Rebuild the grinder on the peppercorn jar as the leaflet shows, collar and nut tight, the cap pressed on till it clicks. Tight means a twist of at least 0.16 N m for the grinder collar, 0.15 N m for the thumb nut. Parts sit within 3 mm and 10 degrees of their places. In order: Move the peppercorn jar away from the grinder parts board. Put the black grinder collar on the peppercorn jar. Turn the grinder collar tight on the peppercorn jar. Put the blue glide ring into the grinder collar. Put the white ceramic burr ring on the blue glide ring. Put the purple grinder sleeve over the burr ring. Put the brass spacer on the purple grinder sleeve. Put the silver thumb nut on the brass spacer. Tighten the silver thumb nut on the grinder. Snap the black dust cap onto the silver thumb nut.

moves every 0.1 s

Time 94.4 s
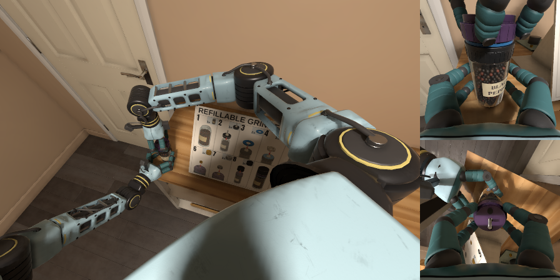C557 R452638335500600500489500599039t519473631i519528631m481530631r481471631e528569333 L453659334544517588589500455049t518532631i519467631m481466631r481533631e407592240 E465557

Li498550473m498551473r498450473
Li498550473m498551473r498450473
Rt499510498i500482495m500482495r500518495 Li498550473m498551473r498450473
Rt500503499i500494499m500494499r500506499 Li498550473m498551473r498450473
Rt500499500i500501500m500501500r500499500 Li498550473m498551473r498450473
Rt500497500i500503500m500503500r500497500 Li498550473m498551473r498450473
Rt500496500i500505500m500505500r500496500 Li498550473m498551473r498450473
Rt500494500i500506500m500506500r500495500 Li498550473m498551473r498450473
Rt499494500r500495500 Li498550473m498551473r498450473
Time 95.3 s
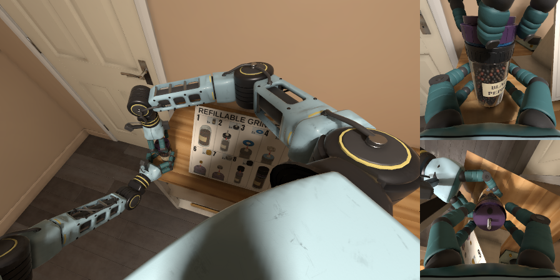C557 R452638335500600500489500599051t519467631i519534631m481535631r481466631e528569333 L453659334544517588589500455049t518532631i519467631m481466631r481533631e407592240 E465557

Rt499497500i500503500m500501500r500498500 Li498550473m498551473r498450473
R501499499i500501500 Li498550473m498551473r498450473
R501493499 Li498550473m498551473r498450473
R501487499 Li498550473m498551473r498450473
R500481499 Li498550473m498551473r498450473
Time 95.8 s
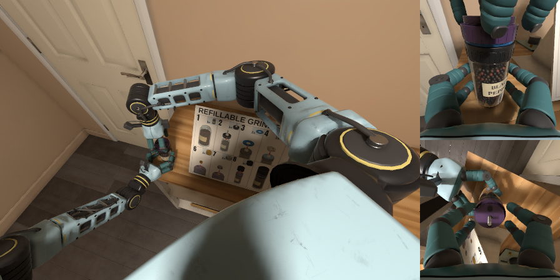C557 R452636335500600500489500599054t518465631i519535631m481535631r481464631e528568333 L453659334544517588589500455049t518532631i519467631m481466631r481533631e407592240 E465557

R500479499 Li498550473m498551473r498450473
R500479500 Li498550473m498551473r498450473
R500481500 Li498550473m498551473r498450473
R500487499 Li498550473m498551473r498450472
Li498550473m498551473r498450472
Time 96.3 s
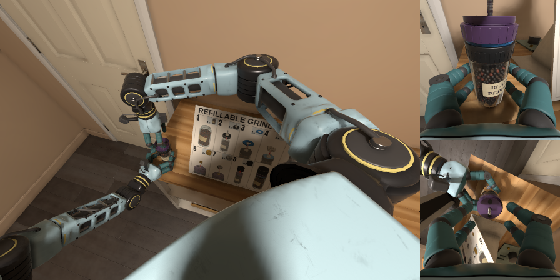C557 R452628335500600500489500599054t518465631i519535631m481535631r481464631e529565334 L453659334544517588589500455049t518532631i519467631m481466631r481533631e407592240 E465557

Li498550473m498551473r498450473
Li498550473m498551473r498450473
Lt501468490i498550473m498551473r498450473
Li498550473m498551473r498450472
Rt500496501i500504501m500504501r500496501 Li498550473m498551473r498450472
Rt500486502i500514502m500514502r500486502 Lt500468490i498550473m498551473r498450472
Rt500476501i500525501m500525501r500476501 Li498550473m498551473r498450472
Rt500475499i500527499m500527499r500474499 Li498550472m498551473r498450472
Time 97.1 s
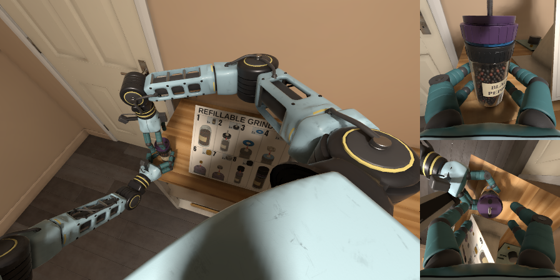C557 R452628335500600500489500599077t518452633i519546633m481546633r481454633e528565334 L453659334544517588589500455049t519532631i519467631m481466631r481533631e407592240 E465557

Rt500482498m500520498r500480498 Li498550473m498551473r498450472
Li498550473m498551473r498450472
Li498550473m498551473r498450472
Li498550473m498551473r498450472
R501498500t500506500i500494500m500494500r500506500 Li498550473m498551473r498450472
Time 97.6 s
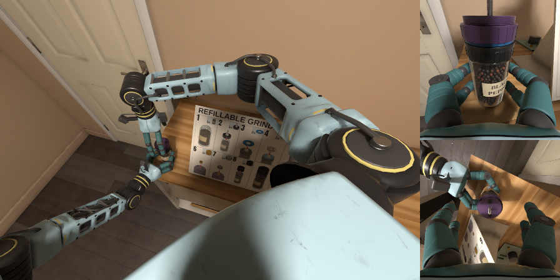C557 R452628335500600500489500599112t518434631i519565631m481565631r481434631e528565334 L453659334544517588589500455049t519532631i519467631m481466631r481533631e407592240 E465557

R503490502500502500500t500513500i500488500m500488500r500512500 Li498550473m498551473r498450472
R506483506500505500500i500488500r500512500 Li498550473m498551473r498450472
R517484517500516499500t500512500i500489500m500489500r500511500 Li498550473m498551473r498450472
R529491529499526499500t500512498i500489500m500489500r500511500 Li498550473m498551473r498450472
R538497539499535499500t500512493i500489496m500489498r500511497 Li498550473m498551473r498450472
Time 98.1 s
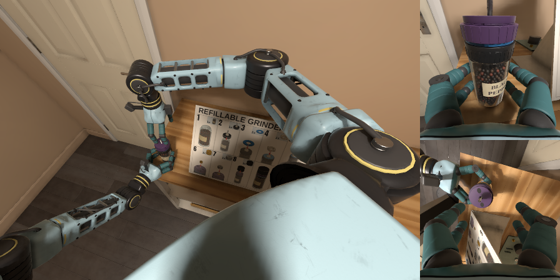C557 R459623342501600499510500599079t518454630i519549631m481549632r481450631e533563336 L453659334544517588589500455049t519532631i519467631m481466631r481533631e407592240 E465557

R542500544499539499500t500513487i500489492m500489493r500511493 Li498550473m498551473r498450472
R543501545499541498500t500516483i500486485m500488486r500513486 Li498550473m498551473r498450472
R544502545499541498500t500513486i500485483m500484482r500516483 Li499550473m498551473r499450472
R544502544499542498500t500510490i500487486m500487485r500514485 Li499550473m499551473r499450472
R545503543500542498500t500509495i500490490m500490489r500510489 Li499550473m499551473r499450472
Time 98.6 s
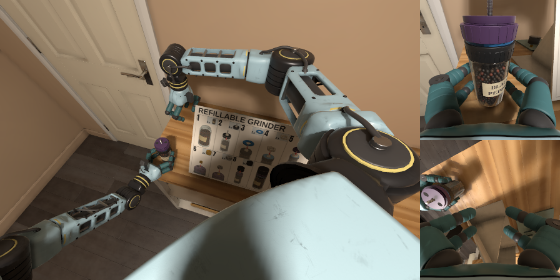C557 R477624361501600497566502575039t518474611i519529613m481529614r481471614e547563337 L453659334544517588589500455049t519532631i519467631m481466631r481533631e407592239 E465557

R548506539500542498500t500503497i500491494m500491493r500509493 Li499550473m499551473r499450472
R550511534500542498500t500503499i500493497m500492497r500507497 Li499550473m499551473r499450472
R553516526500542498500t500503499i500497498m500497498r500503498 Li499550473m499551473r499450472
R554521518500541499500t500501500m500499499 Li499550473m499551473r499450472
R554526507500537499500t500503499i500496498m500496498r500504498 Li499550473m499551473r499450472
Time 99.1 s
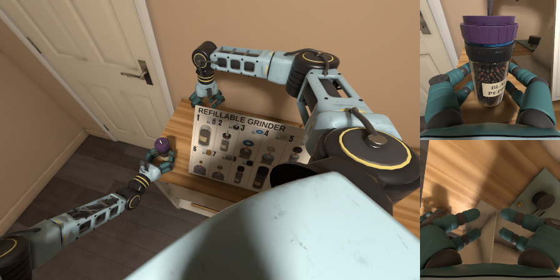C557 R500630374501600495598500521027t519478609i519522609m481523609r481477609e561564335 L453659334544517588589500455049t519532631i519467631m481466631r481533631e406592239 E465557

R553531497500534499500t501500500i500499500m500499500r500501500 Li499550473m499551473r499450472
R550534488500530499500t500503499i500496498m500496498r500504498 Li499550473m499551473r499450472
R548535483500527500500t500500501i500500501m500500501r500500501 Li499550473m499551473r499450472
R545536481500524500500 Li499550473m499551473r499450472
R541536481500521500500m500501501 Li499550473m499551473r499450472
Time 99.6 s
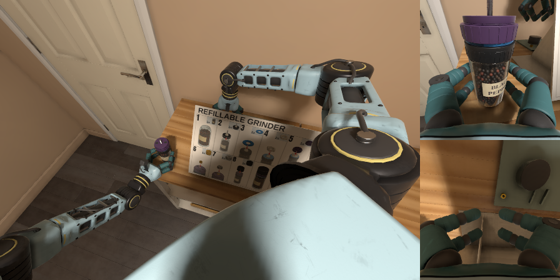C557 R520645369499600495598500479024t519480609i519520609m481520609r481480609e578565328 L452659334544517588589500455049t519532631i519467631m481466631r481533631e406592239 E465557

R529534486500515500500 Li499550473m499551473r499450472
R516530491500509500500e504502497 Li499550473m499551473r499450472
R506520496e497503501
hold
hold
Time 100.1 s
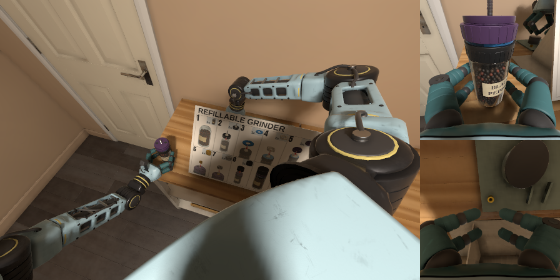C557 R526656366498600495595500468025t519479609i519520609m481521609r481479609e581566326 L452659334544517588589500455049t519532631i519467631m481466631r481533631e406592240 E465557

R500499499500500500500
hold
R500501499t500501500r500501500
R500510498t500503498i500496498m500496498r500504498
R501520497t500502500i500498500m500497500r500503500
R501527496t500503498i500495498m500495498r500504498
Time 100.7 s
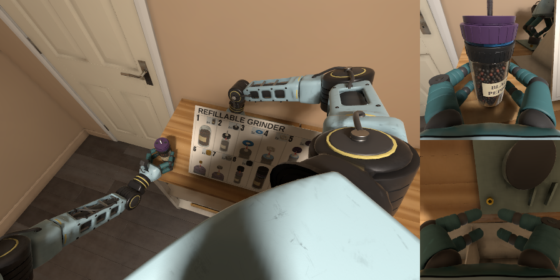C557 R527660366498600495595500468020t519482609i519518608m481518608r481482608e580568326 L452659334544517588589500455049t519532631i519467631m481466631r481533631e406592240 E465557

R501528497t500500501i500500501m500500501r500500501
R500528497m500500501
R500524498i500501501m500501501r500499501
R500516499
R500507499
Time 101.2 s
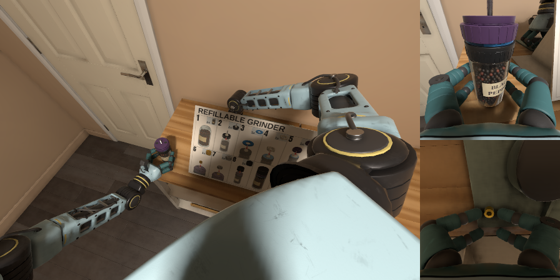C557 R527670365498600495595500468020t519482609i519518609m481518609r481482609e577572327 L452659334544517588589500455049t519532631i519467631m481466631r481533631e406592240 E465557

R500502499
hold
hold
Rt500505500i500495500m500495500r500505500
hold
Rt500505500r500505500
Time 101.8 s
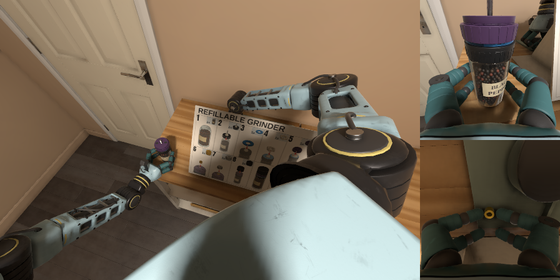C557 R527670366498600495595500468013t519485609i519515609m481515609r481485609e577573327 L452659334544517588589500455049t519532631i519467631m481466631r481533631e407592240 E465557

Rt500505500i500495500m500495500r500505500
Rt500499500i500501500m500495500r500505500
Rt500499500i500501500m500495500r500505500
Rm500495500r500505500
Rm500495500r500505500
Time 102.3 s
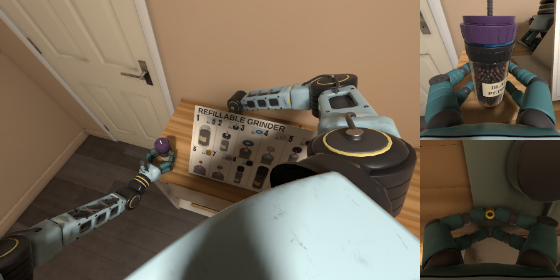C557 R527670365498600495595500468012t519486609i519514609m481508609r481491609e577573327 L452659334544517588589500455049t519532631i519467631m481466631r481533631e407592240 E465557

Rm500500499r500500499
Rt500502499i500497499m500499498r500501498
Ri500496498m500498497r500502497
Rt500503499r500503498
hold
